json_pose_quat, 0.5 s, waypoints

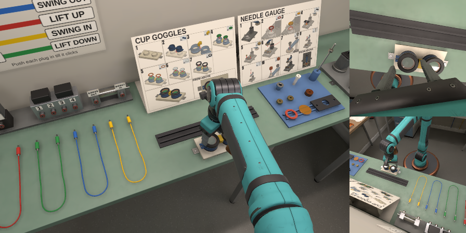R 559 -106 72, 0 0 -100, 42 -91 0, 66. Camera 152 186 821, 56 -21 -80, -30 -95 3
{"arm": {"position": [0.559, -0.106, 0.072], "rotation": [0.001, -0.976, -0.217, -0.001], "gripper": 0.066}}

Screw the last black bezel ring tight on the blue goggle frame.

{"arm": {"position": [0.558, -0.107, 0.144], "gripper": 0.095}}
